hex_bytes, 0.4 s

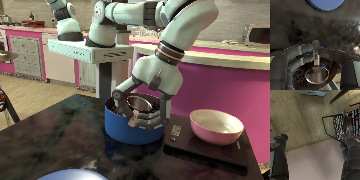R -672 97 745, 0 100 0, 74 0 -67, 152, tips 0 -92 177, 15 90 178, -15 90 178. L 12 233 426, -34 93 12, -92 -35 14, 10, tips 0 19 159, 15 -14 159, -15 -13 159. Camera 1074, 2 33 94, 100 -6 0

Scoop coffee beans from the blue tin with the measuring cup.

80080080080080080000080080080080080080080080080077D83B7879B388C696FFF800800800800800800800800800
